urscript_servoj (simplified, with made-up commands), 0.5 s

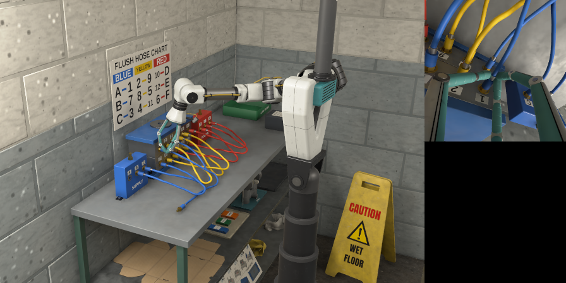R joints 62 32 -70 90 61 -78 -44, 685 -109 125, 24 17 -96, -15 98 14, 3, tips 0 -14 197, 4 2 198, -1 5 195. Torso joints 498. Base. Camera -618 1538 1027, 50 -78 -38, -84 -55 1
servoj([1.0819, 0.5565, -1.2221, 1.5727, 1.0663, -1.3605, -0.7682])
rq_move(251)
set_thumb([0.000, -0.014, 0.197])
set_index([0.004, 0.002, 0.198])
set_middle([-0.001, 0.005, 0.195])
set_torso([0.498])
set_base([0.000, 0.000, 0.0000])

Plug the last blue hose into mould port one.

servoj([1.0634, 0.5871, -1.2175, 1.6302, 1.0431, -1.3468, -0.7515])
rq_move(167)
set_thumb([0.000, -0.039, 0.200])
set_index([0.036, 0.020, 0.199])
set_middle([-0.030, 0.018, 0.199])
set_base([0.000, 0.000, 0.0002])
